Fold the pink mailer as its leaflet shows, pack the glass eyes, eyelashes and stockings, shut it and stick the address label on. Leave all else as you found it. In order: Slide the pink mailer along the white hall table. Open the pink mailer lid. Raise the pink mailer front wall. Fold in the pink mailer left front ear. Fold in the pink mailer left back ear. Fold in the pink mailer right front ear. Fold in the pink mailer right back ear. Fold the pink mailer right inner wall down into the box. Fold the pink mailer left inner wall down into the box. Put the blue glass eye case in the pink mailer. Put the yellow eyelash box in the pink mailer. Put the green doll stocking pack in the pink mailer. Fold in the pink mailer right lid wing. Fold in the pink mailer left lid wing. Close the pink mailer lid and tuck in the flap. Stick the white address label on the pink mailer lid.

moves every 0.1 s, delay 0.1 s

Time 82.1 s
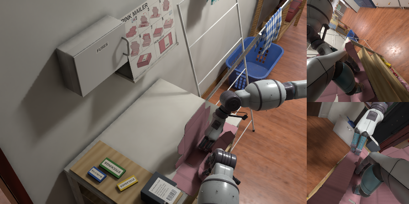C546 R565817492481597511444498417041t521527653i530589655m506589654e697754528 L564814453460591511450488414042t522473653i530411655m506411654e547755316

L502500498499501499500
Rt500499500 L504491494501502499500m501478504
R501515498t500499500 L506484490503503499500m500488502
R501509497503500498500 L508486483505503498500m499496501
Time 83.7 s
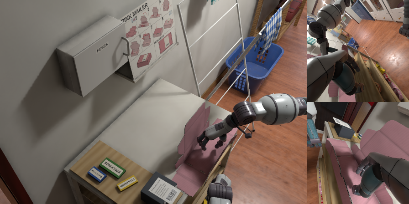C546 R569815486494600504400494495042t521526653i530589654m506589654e709768514 L566817424472594520444501417043t522474653i530411655m505410655e550737285

R501506499499525499500
R501510499500518499500
R501514500500510499500
R501515500
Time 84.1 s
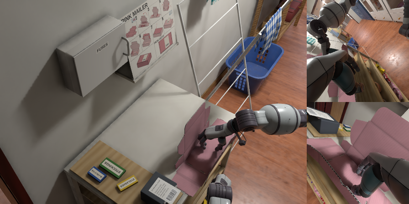C546 R569817486495600502404495526042t521526653i530589654m506589654e709778502 L566818424472594520444500417043t522474653i530411655m505410655e549737285

R501516499
R501516499501500500500
R501516500t501501501
hold
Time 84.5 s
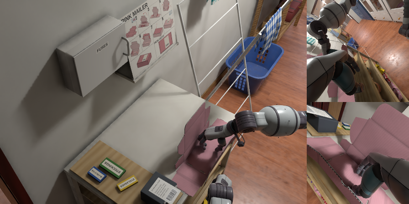C546 R569818486496600502404496528041t520527652i530589654m506589654e708779500 L566818424472594520444500417043t522474653i530411655m505410655e550737285

hold
Rt502500501
hold
hold
Rt503499501 L497500502
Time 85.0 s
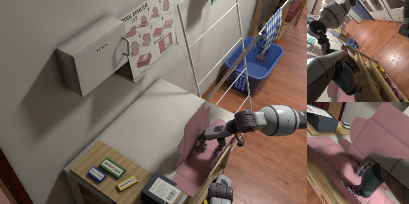C546 R569818486497600502404497528041t520527653i530589654m506589654e708779500 L566818424472594520444500417043t522474653i530411655m505410655e550737285

hold
L498501502
Rt503499502
hold
L495500502
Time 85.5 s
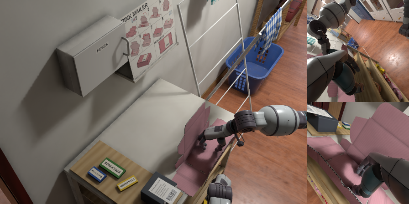C546 R569818486498600502404497528041t521527653i530589654m506589654e708779500 L566818424472594520444500417043t522474653i530411655m505410655e549737285

Rt503499501 L488501506499501499500
L482501510498502498500
L477501514498502498500
Rt504498500 L476500517500500497500e489497515
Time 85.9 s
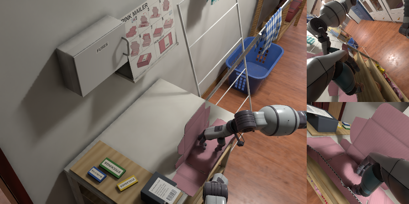C546 R569818486498600502404497528041t521528654i530589654m506589654e707779501 L562818426473594519442500418043t522474653i530411655m505410655e547737288

L478500519503497496500
L482498521508495492500
L487495522512495485500
L489493524511494481500e504512505
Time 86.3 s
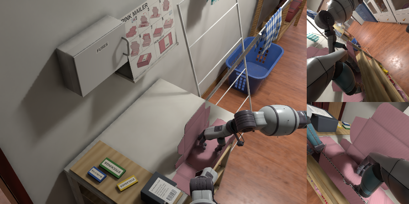C546 R569818486498600502404497528042t521527653i530589654m506589654e707779501 L554818434480595523445508417042t522474653i530411655m506412655e544736293

L490493526506494480500e506521513
L497495527502497482500m500497500e502520520
L504496527500500488500e497514524
L512500524498502494500m500499500
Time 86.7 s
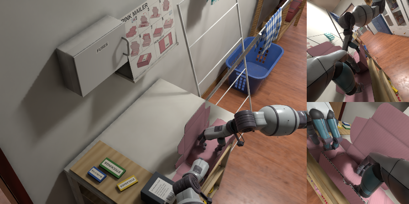C546 R569818486498600502404497528041t521527653i530589654m506589654e708779501 L551814443502595532456530415042t522474653i530411655m506412655e545742298

L518502520498503498500m500501500
L519501515499504500500
Rt504498502 L517501509499504500500
L510498504
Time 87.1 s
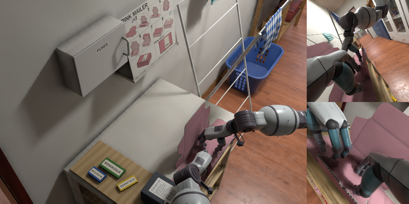C546 R569818486498600502404497528042t521527653i530589654m506589654e707779501 L558814453511595530455532417042t522473653i530411655m506411654e544747307

L498491500499497499500i501499500
L487483497498491499500
L480478495497487498500
L478480493497483496500i500499500
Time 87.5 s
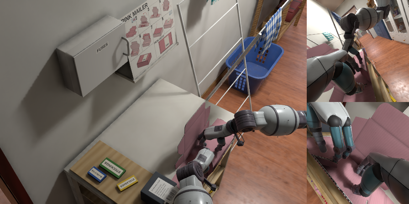C546 R569818486497600502404497528041t521527654i530589654m506589654e707779501 L559810453510595529459530414042t522474653i530411655m506411654e543744306

L475489489497479494500
Rt503498500 L473497485497476493500i499500500
L470499484496473492500
L469502485496471491500i500501500
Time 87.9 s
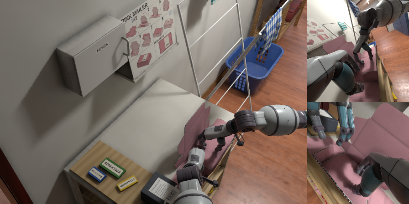C546 R569818486497600502404497528041t521527654i530589654m506589654e707779501 L550804449510596527484528405043t522474653i530410655m506411654e543739297

L469505488497470491500
L468509493498470491500
L467513501499471492500
L468517508499473493500
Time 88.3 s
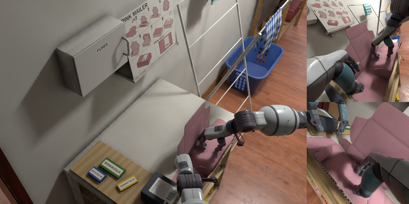C546 R569818486497600502404497528042t521527653i530589654m506589654e708779501 L535805442512595527535522409042t522474653i530411655m506411654e550744291

L473518512500476494500
L481517515501482495500
L491515519501490498500
L501513520502495500500
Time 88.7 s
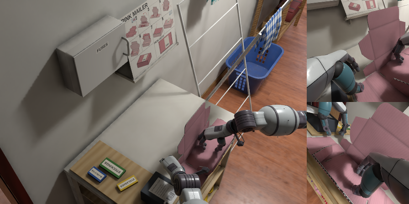C546 R569818486497600502404497528042t521527653i530589654m506589654e708779501 L524811447513594532566516426042t522474653i530411655m506411654e558758297

L508511517502499501500
Rt504498502 L514508508502502501500
L518504497502504502500e506500490
L522503488502505503500e506494482
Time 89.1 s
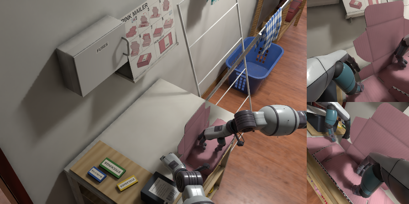C546 R569818486497600502404497528042t521526653i530589654m506589654e707779501 L527815453512593535568518429042t522474653i530411655m506411654e562764302

Rt503498501 L525502487501508504500
L525501491501513505500
L523500498502520508500
L519498504501525510500
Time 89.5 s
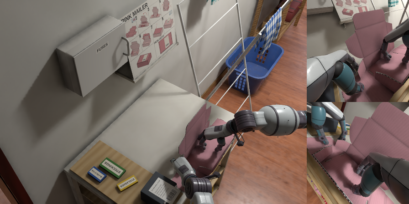C546 R569817486497600502404497528041t521527654i530589654m506589654e708779501 L538815448510593536557524421043t522474653i530410655m506411654e563760294

L515498507499527512500
L513498507498527514500i500501500
Rt503498500m499501500 L512498507498527515500i500501500
L510499509497526515500e467468521
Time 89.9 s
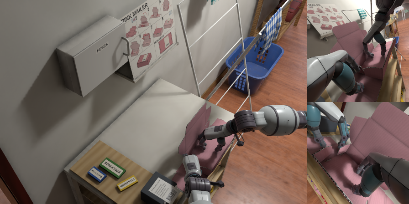C546 R569818486497600502404497528042t521527654i530589654m506589654e707779501 L546814450505594533517531407042t522474653i530411655m506411654e550747296

Rm500501500 L505499512498526515500e471473524
L502500514499526513500i500499500e472473528
L498501515500525512500m500499500e473472530
L496501516501523511500e479478530
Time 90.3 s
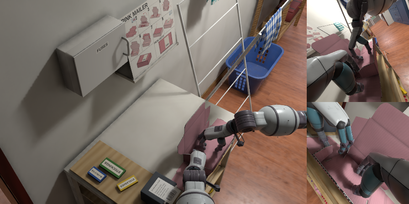C546 R569818486498600502404497528042t521527653i530589654m506590655e707779501 L549814454494595531474528408041t522474653i530412655m506412654e537735305

L493501519501518509500
L492501523501513507500m500499500
L491502522500508504500
L492500519500503502500
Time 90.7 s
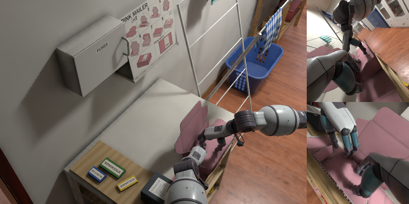C546 R569818486497600502404497528042t521526653i530589654m506590655e708779500 L547814461489593535446524420042t522474653i530411655m506411654e531731317

Rt504498502 L496497509m500498501
L501493497500498499500
R502516499 L507484485499494496500
Rt503499501 L511478478499492494500
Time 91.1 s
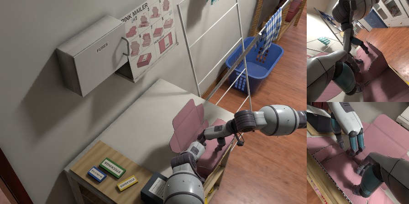C546 R569818486497600502404497528042t522526653i530589654m506590655e707779501 L545812465488593535444523421043t522474653i530411655m506410655e530731320

L510480481499493495500m501500500
Rt503498501 L507488487499495496500m500501500e501491484
L503495495
hold
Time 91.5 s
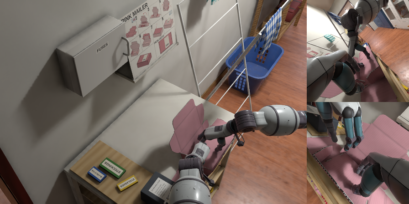C546 R569818486497600502404497528041t521528653i530589654m506590655e708779501 L550804457491594533454526415043t522474653i530411655m506410655e531726310

hold
L499501501
hold
Rt503497501
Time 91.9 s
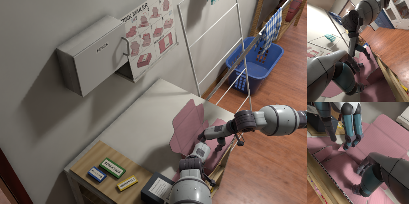C546 R569818486497600502404497528041t521527654i530589654m506590655e708779501 L550803456492594533454526415042t522474653i530411655m506411655e531725310

L499502501
Rt503497500
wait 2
Rt503497501
hold
R501510499
R502501499
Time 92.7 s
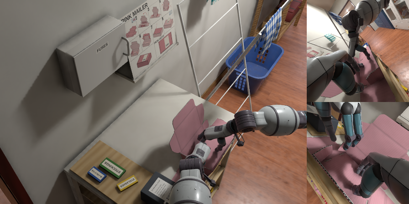C546 R569818486497600502404497528042t521527653i530589654m506590655e708779501 L550803456492594533454526415042t522474653i530411655m506411655e531725310

R502484499
R501463499t502497501
R504456499501498502500t498501500 L503500502499497499500
R510465500501494501500t497502500 L508502507497494498500
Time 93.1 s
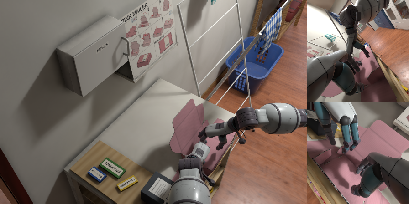C546 R569813486496600503404495528044t524524654i530589654m506590655e708778502 L550803457492594533454526415042t522474653i530411655m506411655e531725309

R516478503502490501500 L514501515494489498500e507525513
R522489507503486502500t499502499 L518499523491484497500e512537521
R528497508503483502500 L521499527490480496500e516546529
R536499511504477503500e549455533 L521498528490477496500e517546536
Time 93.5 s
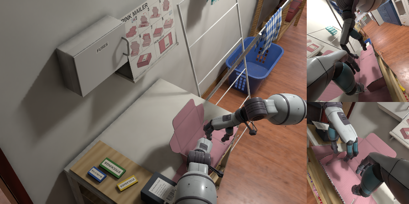C546 R574798486493600506402492517043t522526654i530589654m506590655e714771510 L554803461491596526466521408042t522474653i530411655m506411655e533734315

R543502512505472504500 L519503525490474496500e518542539
R546502514505470505500 L514508519493472497500e521538532
R546503513504470505500 L509515511496470497500
R545503513504471504500 L505521504499469497500
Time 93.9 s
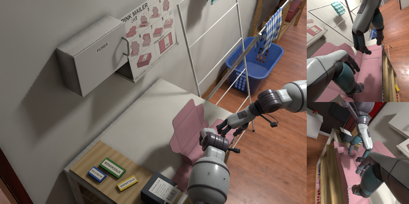C546 R592798492483598511404486475042t522527653i530589654m506590655e735748524 L562803472493600507507507401042t522474653i530411655m506411655e541752330

R542505513505472503500e526432523 L502524501500470498500
R535513513506474502500e516450515 L500526500500473499500
R528523513508477501500e507474507 L500526500500477499500
R520534510509481499500e500496502 L500524500500486500500
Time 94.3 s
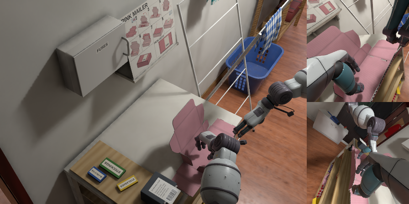C546 R609800497473596512424486437042t522527653i530589654m506590655e748721534 L563812474496600504549505413042t522474653i530411655m506411655e553767335

R513538508509485498500 L502521499499494500500
R507531506508489498500 L500515500
R505523503506492498500 L500515498
R502513501 L500516498t501499500
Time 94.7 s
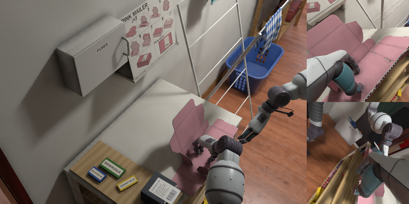C546 R615813502471594518441497419042t522527653i530589654m506590655e747722534 L563818474497600503561504421043t521474653i530411655m506411655e559772337

Lt501499500
R499501502
L499515498501499502500t502500501
hold
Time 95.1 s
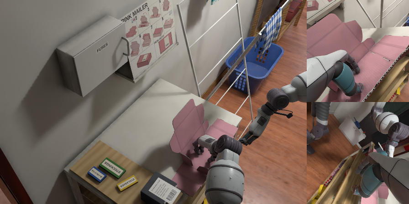C546 R616817502471594520444500417042t522527653i530589654m506590655e746724533 L563819474498600501561502421042t520473652i530411655m506411655e558772338

hold
Lt503501502
hold
R497500502
R496500503
